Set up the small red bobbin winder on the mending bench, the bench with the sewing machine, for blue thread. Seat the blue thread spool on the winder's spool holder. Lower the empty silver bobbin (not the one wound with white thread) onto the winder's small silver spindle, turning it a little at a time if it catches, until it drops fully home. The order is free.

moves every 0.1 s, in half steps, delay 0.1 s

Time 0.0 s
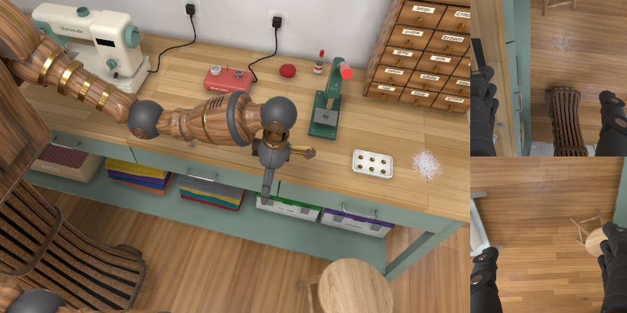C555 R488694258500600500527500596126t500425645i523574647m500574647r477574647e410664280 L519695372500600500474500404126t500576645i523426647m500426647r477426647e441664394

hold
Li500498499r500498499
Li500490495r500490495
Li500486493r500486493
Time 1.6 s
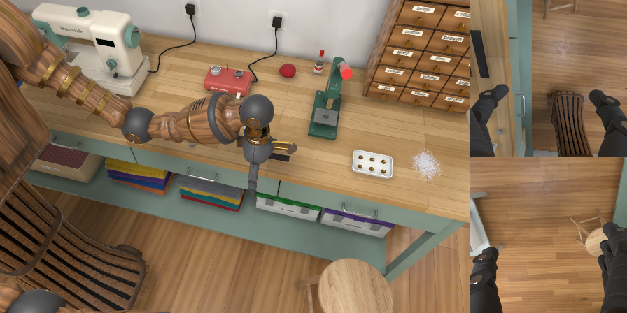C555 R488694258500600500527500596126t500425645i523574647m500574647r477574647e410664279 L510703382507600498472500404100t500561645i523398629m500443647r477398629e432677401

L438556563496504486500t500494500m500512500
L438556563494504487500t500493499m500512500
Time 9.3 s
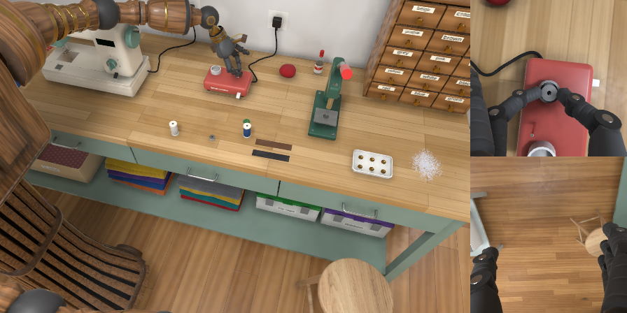C555 R488694258500600500527500596126t500425645i523574647m500574647r477574647e410664280 L497728515543590490477500403018t500519644i523409639m500484645r477409638e395652491

L500500500
hold
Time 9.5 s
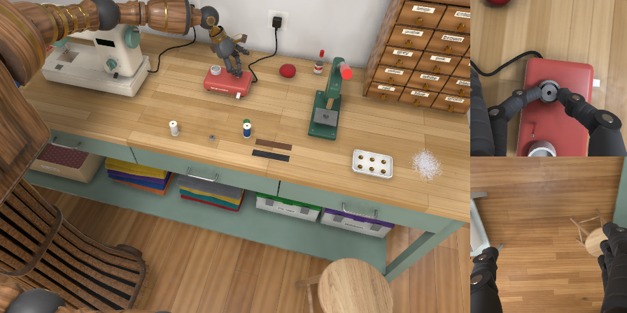C555 R488694258500600500527500596126t500425645i523574647m500574647r477574647e409664280 L497728515543590490477500403018t500519644i523409639m500484645r477409638e395652491

Lt500499500
Li500498499m500501500r500498499
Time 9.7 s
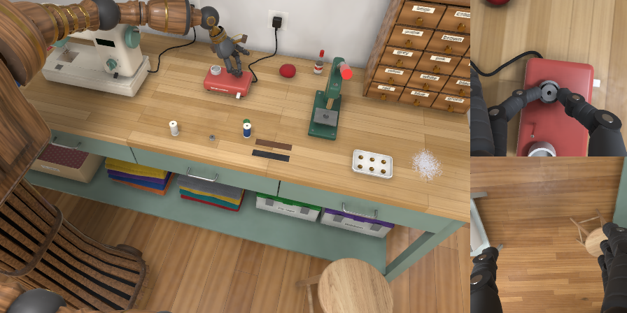C555 R488694258500600500527500596126t500425645i523574647m500574647r477574647e409664280 L497728515543590490477500403018t500519644i523409639m500484645r477409638e395652491

Lt500501500i500499500m500499500r500499500
Lt500502500m500498500
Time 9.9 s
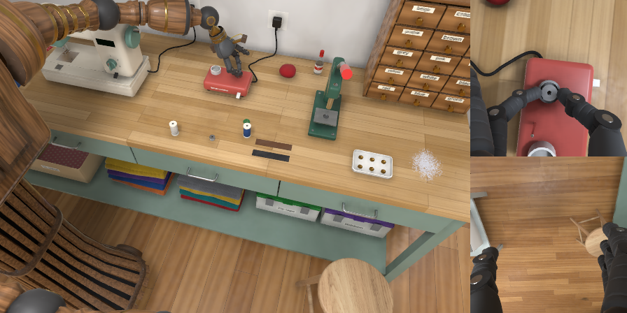C555 R488694258500600500527500596126t500425645i523574647m500574647r477574647e410664280 L497728515543590490477500403018t500520645i523408638m500484646r477408638e395652491

L500500500t500503500m500497500
Lt500505500m500496500
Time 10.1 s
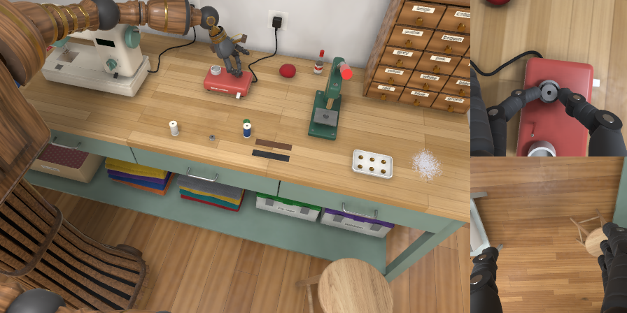C555 R488694258500600500527500596126t500425645i523574647m500574647r477574647e410664280 L497728515543590490477500403021t500521645i523409639m500482646r477409639e395652491

Li500495496m500495500r500495496
Li500494496m500496501r500494496
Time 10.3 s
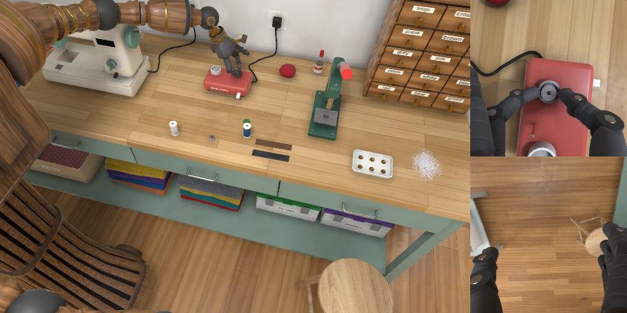C555 R488694258500600500527500596126t500425645i523574647m500574647r477574647e410664280 L497728515543590490477500403026t500523645i523410639m500480646r477410639e395652491

Lt500502500i500496497m500497501r500496497
Li500492493r500492493
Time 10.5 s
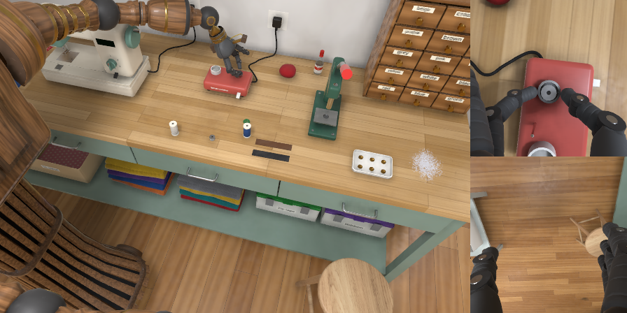C555 R488694258500600500527500596126t500425645i523574647m500574647r477574647e410664280 L497728515543590490477500403030t500525645i523407637m500477646r477407637e395652491

Li500494495r500494495
Li500493494m500499500r500493494
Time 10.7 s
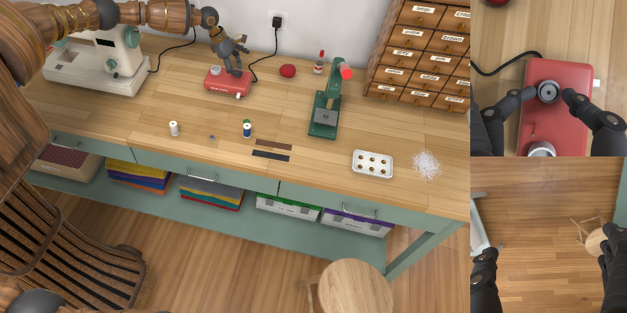C555 R488694258500600500527500596126t500425645i523574647m500574647r477574647e410664280 L497728515543590490477500403031t500526645i523403634m500477647r477403634e395652491

hold
hold
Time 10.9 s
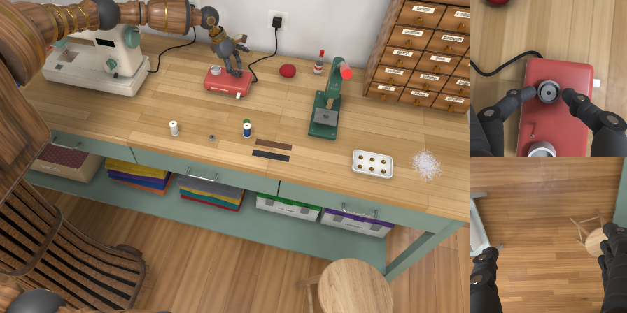C555 R488694258500600500527500596126t500425645i523574647m500574647r477574647e410664280 L497728515543590490477500403032t500526645i523400631m500476647r477399631e395652491

L500474498t500507500m500493500
L501454490i500499499r500499499
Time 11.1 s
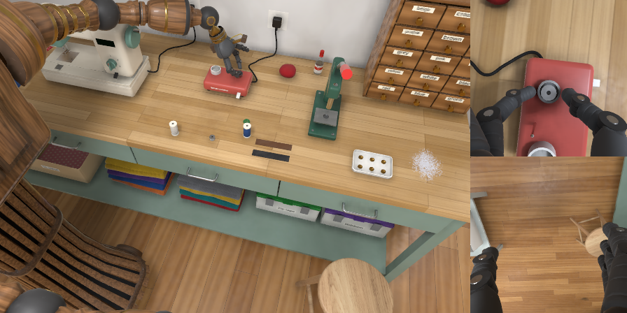C555 R488694258500600500527500596126t500425645i523574647m500574647r477574647e410664280 L497728515543590490478500403033t500526645i523398630m500476647r477398630e395652491

L503458461501498506500
L506476428500494514500
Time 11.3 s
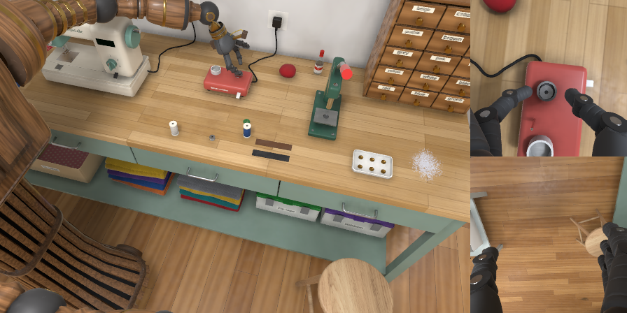C555 R488694258500600500527500596126t500425645i523574647m500574647r477574647e410664280 L498722513543590491478500402043t500531645i523398629m500471647r477398629e394647494

L511490408500490518500
L514500399503488520500
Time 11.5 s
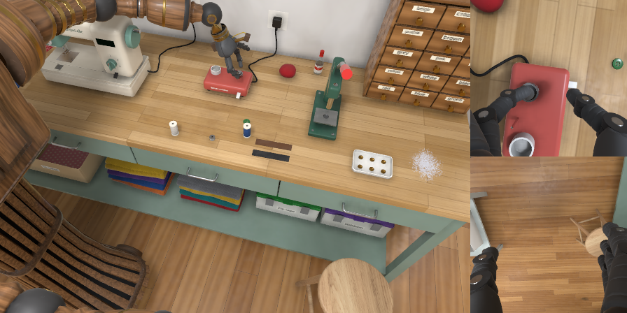C555 R488694258500600500527500596126t500425645i523574647m500574647r477574647e410664280 L498720504537592492481499402045t500532645i523398629m500469647r477397629e394646494

L514504399503486522500
L514504399501486522500
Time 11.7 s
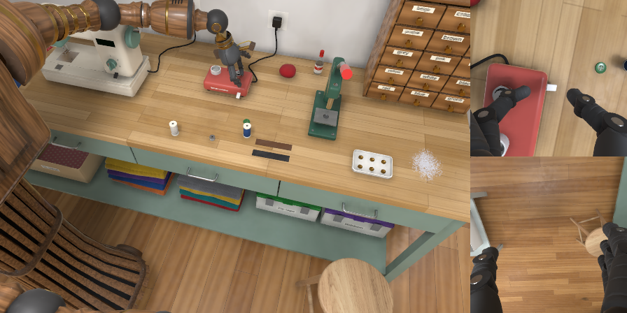C555 R488694258500600500527500596126t500425645i523574647m500574647r477574647e409664280 L500721493530595495486499401046t500533645i523397629m500469647r477397629e396652491

L512504399501488522500
L511504402503488522500
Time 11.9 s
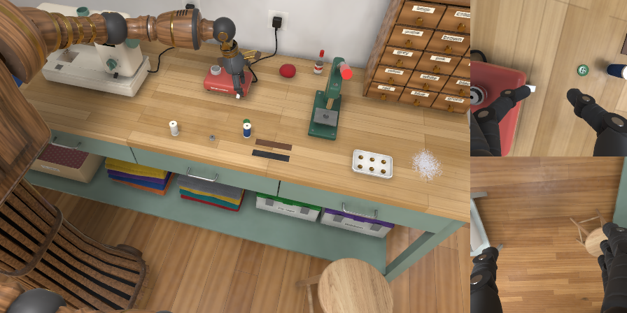C555 R488694258500600500527500596126t500425645i523574647m500574647r477574647e410664280 L501721482523597496491498400046t500533645i523397629m500469647r477397629e401660484

L512504410503488520500
L511504418502490518500
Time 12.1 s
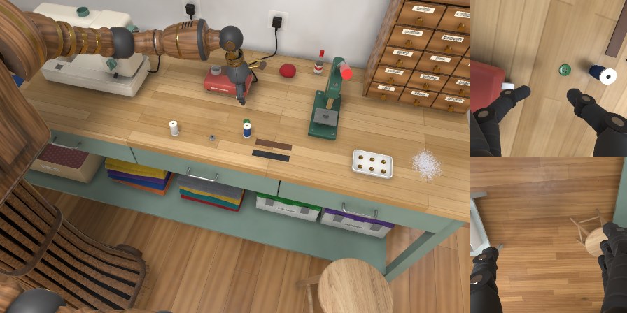C555 R488694258500600500527500596126t500425645i523574647m500574647r477574647e410664280 L502722471515599498496499400046t500533645i523397629m500469647r477397629e407668476

L508504428502492516500
L507502436502492514500
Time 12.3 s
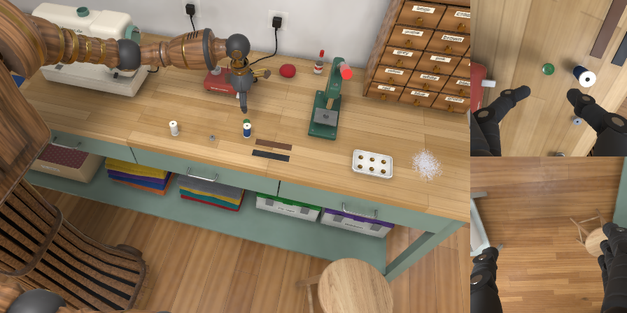C555 R488694258500600500527500596126t500425645i523574647m500574647r477574647e409664280 L504722463509600499500499400046t500533645i523397629m500469647r477397629e412672467

L507502447502494512500
L504502457501496510500
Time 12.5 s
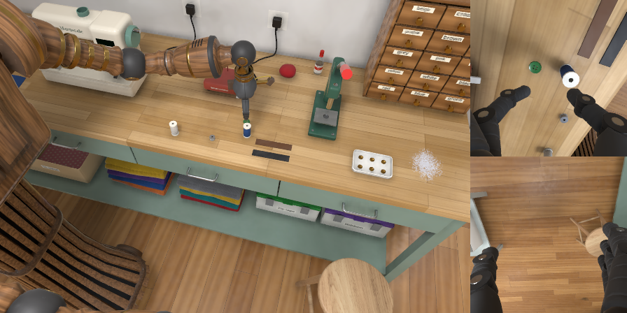C555 R488694258500600500527500596126t500425645i523574647m500574647r477574647e409664280 L504723456503600500503500400046t500533645i523397629m500469647r477397629e416675460

L501500476
hold
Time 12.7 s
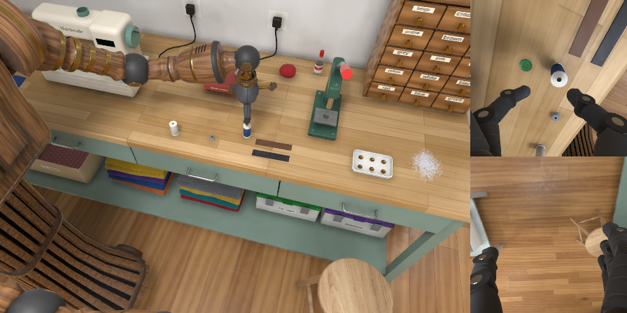C555 R488694258500600500527500596126t500425645i523574647m500574647r477574647e409664280 L505723452500600500504500400046t500533645i523397629m500469647r477397629e419676455

hold
hold
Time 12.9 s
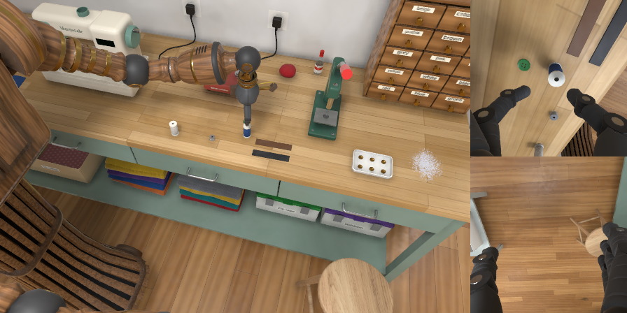C555 R488694258500600500527500596126t500425645i523574647m500574647r477574647e409664280 L505723452500600501504501400046t500533645i523397629m500469647r477397629e420676454

hold
L503514490500498500500
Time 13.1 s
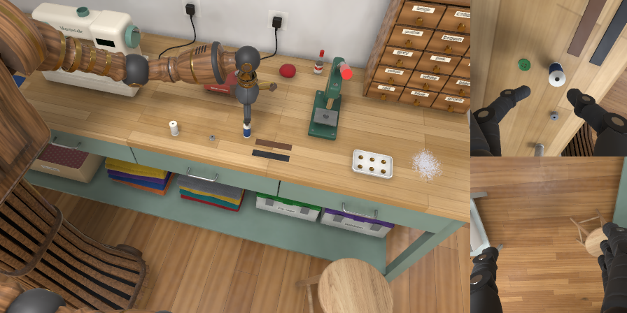C555 R488694258500600500527500596126t500425645i523574647m500574647r477574647e409664280 L505723452500600501504501400046t500533645i523397629m500469647r477397629e420676454

L503530479
L502538484
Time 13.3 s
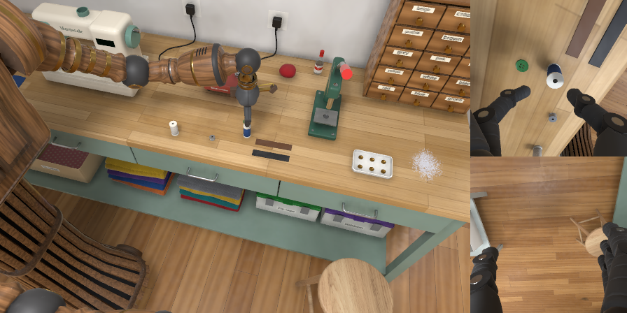C555 R488694258500600500527500596126t500425645i523574647m500574647r477574647e409664280 L505725450500600500505500400046t500533645i523397629m500469647r477397629e420677453

L501538492
L500534498
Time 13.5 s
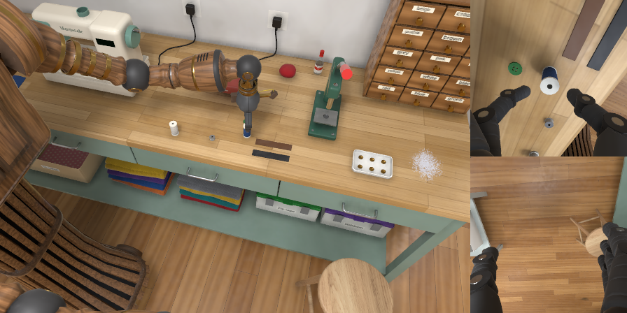C555 R488694258500600500527500596126t500425645i523574647m500574647r477574647e409664280 L505729449500600500505500400046t500533645i523397629m500469647r477397629e420678451

L498528500
L498520500
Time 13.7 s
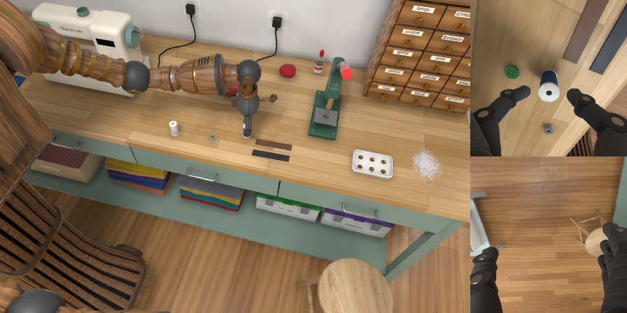C555 R488694258500600500527500596126t500425645i523574647m500574647r477574647e410664280 L505733449500600501505501400046t500533645i523397629m500469647r477397629e420679450

L500514500
L500508500
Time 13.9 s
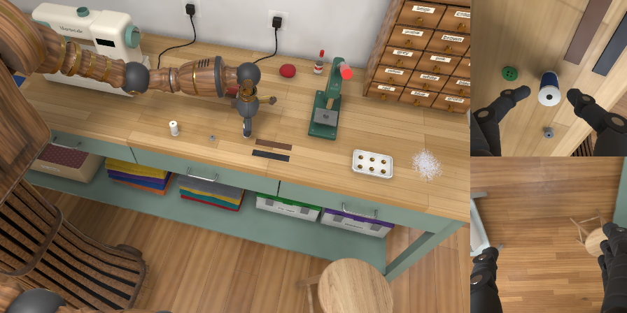C555 R488694258500600500527500596126t500425645i523574647m500574647r477574647e410664280 L505735449500600500505500400046t500533645i523397629m500469647r477397629e420680449

L500502500
hold
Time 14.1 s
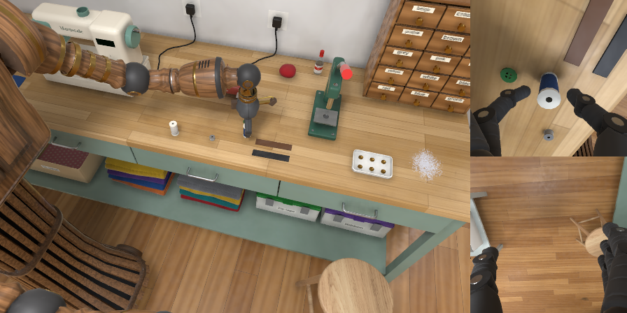C555 R488694258500600500527500596126t500425645i523574647m500574647r477574647e410664280 L505736449500600501505501400046t500533645i523397629m500469647r477397629e420680449

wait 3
L498498500
hold
L500498500
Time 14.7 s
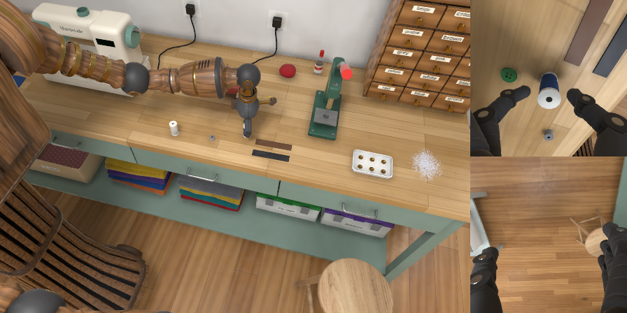C555 R488694258500600500527500596126t500425645i523574647m500574647r477574647e410664280 L505736449500600501505501400046t500533645i523397629m500469647r477397629e419680449

L500498500
hold
Lt500496500m500504500
Lt500488500m500512500
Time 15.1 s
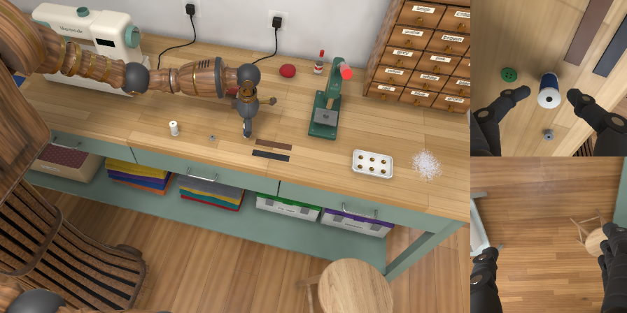C555 R488694258500600500527500596126t500425645i523574647m500574647r477574647e410664280 L505736449500600501505501400046t500533645i523397629m500469647r477397629e420680449

Lm500512500
Lt500498499m500503499
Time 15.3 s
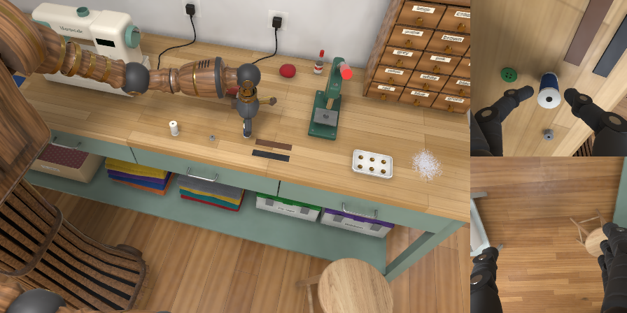C555 R488694258500600500527500596126t500425645i523574647m500574647r477574647e410664280 L505736449500600501505501400033t500527645i523397629m500476647r477397629e420680449

Lt500494499i500503503m500508498r500503503
Lt500499500i500500501m500501500r500500501
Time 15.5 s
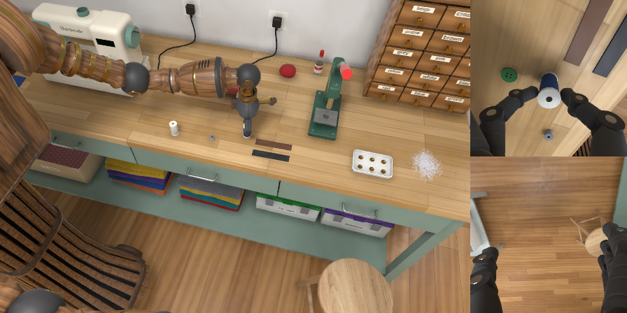C555 R488694258500600500527500596126t500425645i523574647m500574647r477574647e410664280 L505736449500600501505501400027t500524645i523397629m500479646r477397629e420680449

Lt500496499i500501501m500506499r500501501
Lt500494498i500503503m500510497r500503503
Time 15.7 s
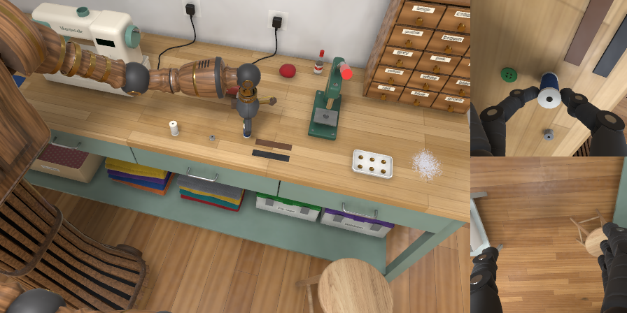C555 R488694258500600500527500596126t500425645i523574647m500574647r477574647e410664280 L505736449500600501505501400025t500523645i523398630m500480646r477398630e420680449

L500496500t500492498i500506505m500512496r500506505
L500484500i500508506r500508506
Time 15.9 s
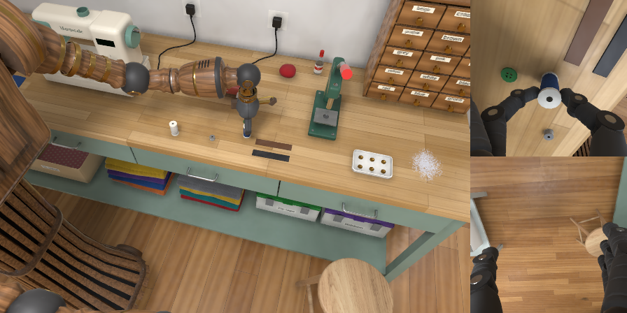C555 R488694258500600500527500596126t500425645i523574647m500574647r477574647e410664280 L505736449500600501505501400022t500522644i523400632m500482646r477400632e420680449

L498468502t500492498i500507505m500511496r500507505
L495456511i500507505m500512496r500507505
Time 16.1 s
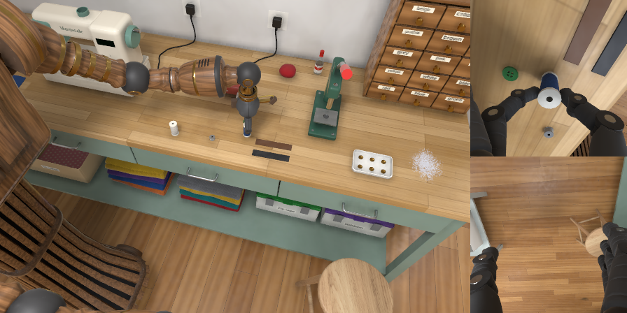C555 R488694258500600500527500596126t500425645i523574647m500574647r477574647e410664280 L505734449500600501505501400022t500522644i523406636m500482646r477406636e420680449

L489450524i500507504r500507504
L479458549498496500500i500507504r500507504
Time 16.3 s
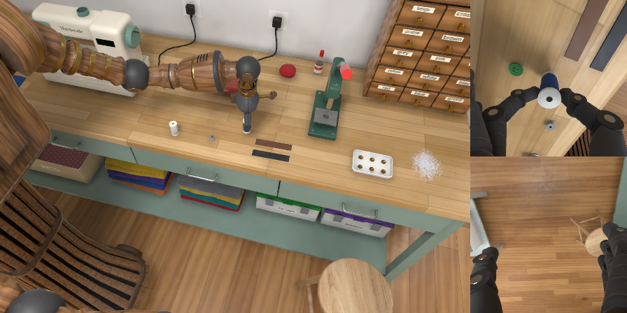C555 R488694258500600500527500596126t500425645i523574647m500574647r477574647e410664280 L505728450500600501505501400022t500522644i523409639m500482646r477409638e419679451

L470470573498494500500i500506504r500506504
L466480588500492500500i500507504r500507504
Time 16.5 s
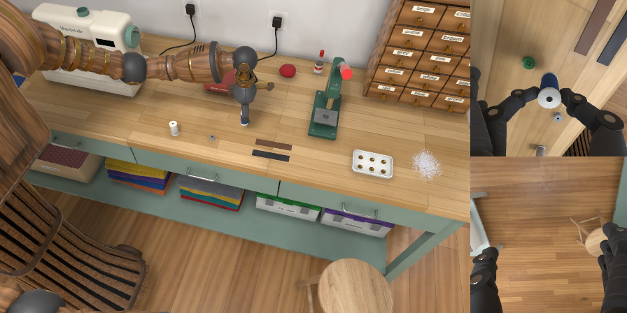C555 R488694258500600500527500596126t500425645i523574647m500574647r477574647e410664280 L502724457500600500507500400022t500522644i523414641m500482646r477414641e418676457

L465484594500492500500i500505502r500505503
L465486594498492500500i500502501r500502501
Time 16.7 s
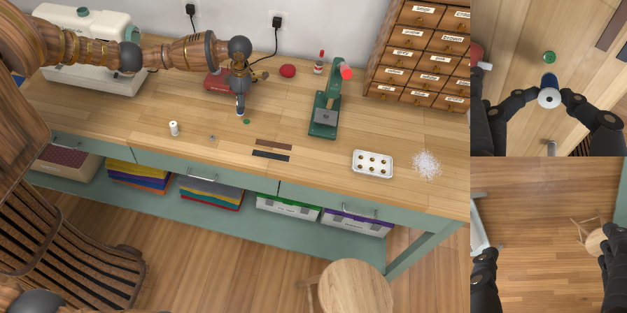C555 R488694258500600500527500596126t500425645i523574647m500574647r477574647e410664280 L498722467500600500510500400022t500522644i523418644m500482646r477418643e414673465

L464484592498490500500i500502501r500501500
L462484590500490500500
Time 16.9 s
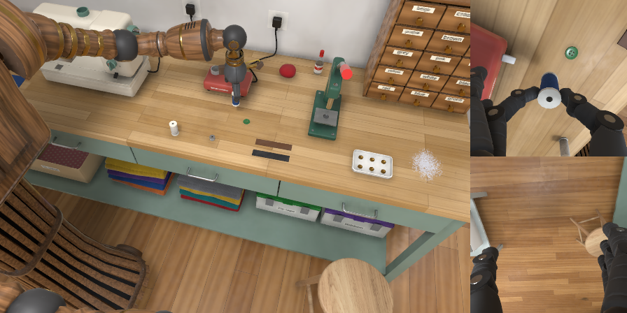C555 R488694258500600500527500596126t500425645i523574647m500574647r477574647e410664280 L494721477500600500513500401022t500522644i523419644m500482646r477419644e409668473

L464486590500492500500
L466486588500492500500r500502501
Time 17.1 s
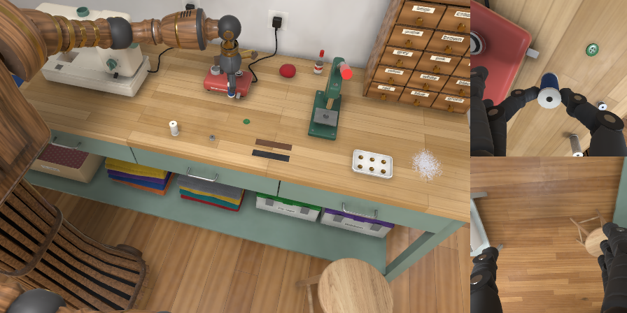C555 R488694258500600500527500596126t500425645i523574647m500574647r477574647e410664280 L490719487501600500517500401022t500522644i523420645m500482646r477420644e405662481

L467486583500492500500
L472488573500494500500
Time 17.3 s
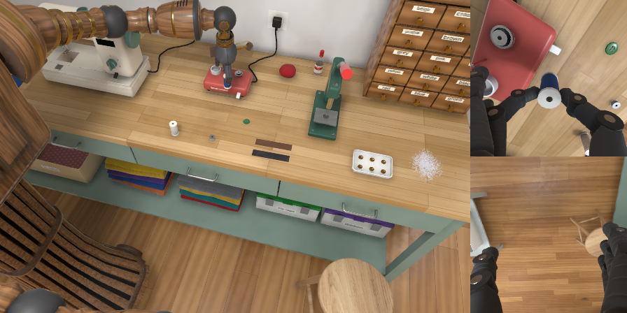C555 R488694258500600500527500596126t500425645i523574647m500574647r477574647e410664280 L487718496501600500520500402022t500522644i523421645m500482646r477420644e402656486

L475490564500494500500
L477490556
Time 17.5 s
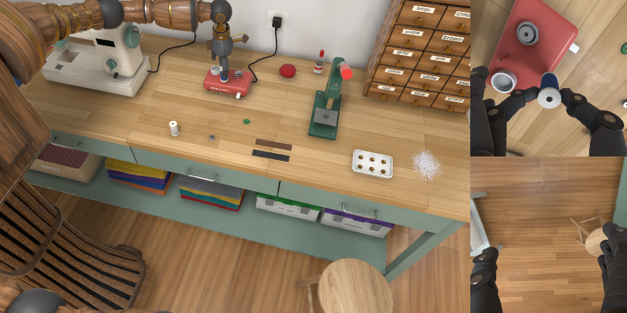C555 R488694258500600500527500596126t500425645i523574647m500574647r477574647e410664280 L484717504501600500522500402022t500522644i523421645m500482646r477421645e399650490

L481490549500496500500
L483492541500496502500
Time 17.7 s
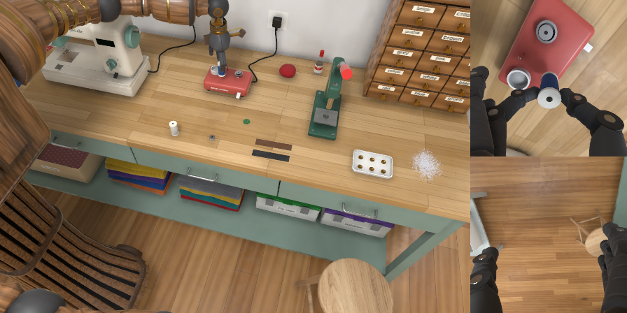C555 R488694258500600500527500596126t500425645i523574647m500574647r477574647e410664280 L481716510501600500523500403022t500522644i523421645m500482646r477421645e398646493

L488494532500496500500
L492498517
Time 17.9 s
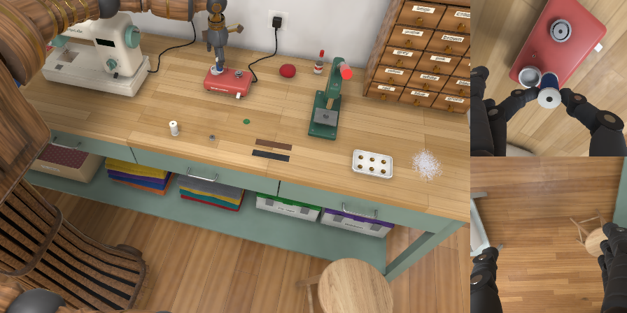C555 R488694258500600500527500596126t500425645i523574647m500574647r477574647e410664280 L480715514500600500525500403022t500522644i523421645m500482646r477421645e397643494

hold
L500498500
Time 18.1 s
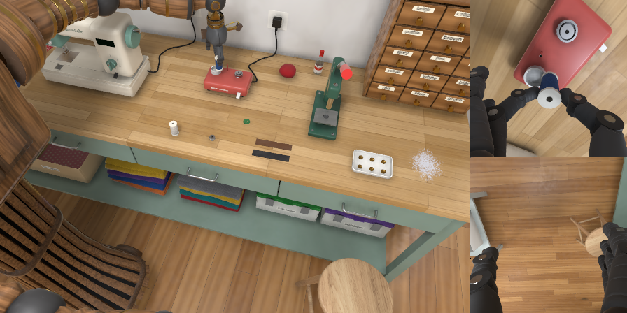C555 R488694258500600500527500596126t500425645i523574647m500574647r477574647e410664280 L479715516501600500526499403022t500522644i523421645m500482646r477421645e397642495

hold
hold
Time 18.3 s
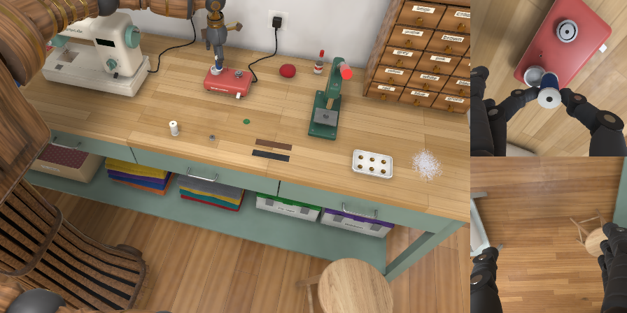C555 R488694258500600500527500596126t500425645i523574647m500574647r477574647e410664280 L479715516501600500526499403022t500522644i523421645m500482646r477421645e397642494

L490504514
L479508525
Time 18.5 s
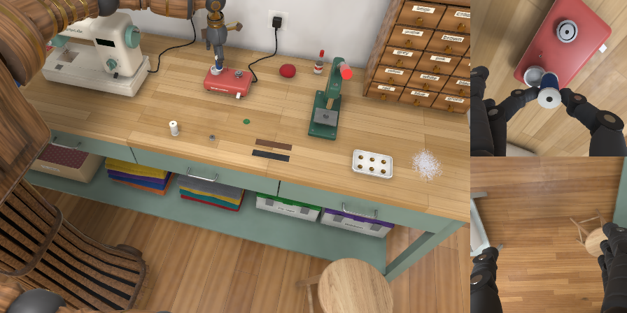C555 R488694258500600500527500596126t500425645i523574647m500574647r477574647e410664280 L479715516501600500526499403022t500522644i523421645m500482646r477421645e397642494

L479508525
L485510520
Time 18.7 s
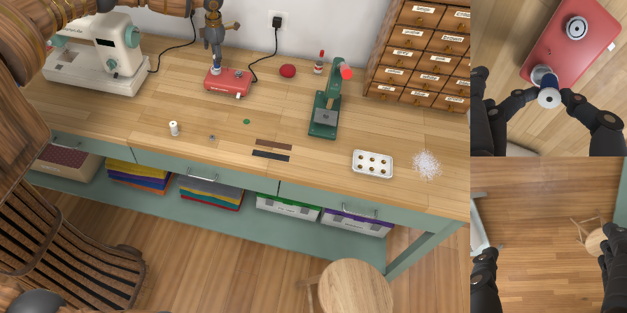C555 R488694258500600500527500596126t500425645i523574647m500574647r477574647e410664280 L476716519501600500526500403022t500522644i523421645m500482646r477421645e396640495

L491514511
L498518502
